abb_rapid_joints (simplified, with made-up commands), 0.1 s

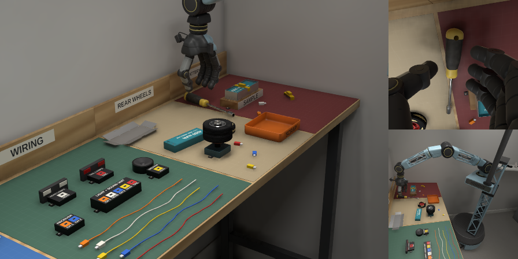R joints -51 70 -10 53 10 55 95, 684 661 76, 4 3 -100, 60 -80 0, 48, tips 0 -37 176, 30 34 178, 0 34 178, -30 34 178. Torso joints 637. Base. Camera -1209 875 712, 92 -10 -39, -11 -99 -2
MoveAbsJ [-51.0,69.8,-9.8,52.8,10.5,55.5,94.9], v10, fine, tool0;
g_MoveTo 47.7;
Set_thumb [0.0,-37.0,175.8];
Set_index [30.3,33.9,178.2];
Set_middle [0.0,34.0,178.0];
Set_ring [-30.3,33.9,178.0];
Set_torso [636.6];
Set_base [0.0,0.0,0.0];

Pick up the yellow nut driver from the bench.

MoveAbsJ [-50.8,72.8,-9.9,49.9,10.8,55.5,96.2], v150, fine, tool0;
g_MoveTo 45.6;
Set_thumb [0.0,-36.1,176.1];
Set_index [30.3,33.2,178.2];
Set_middle [0.0,33.3,178.0];
Set_ring [-30.3,33.3,178.1];
Set_base [-0.1,0.0,0.0];
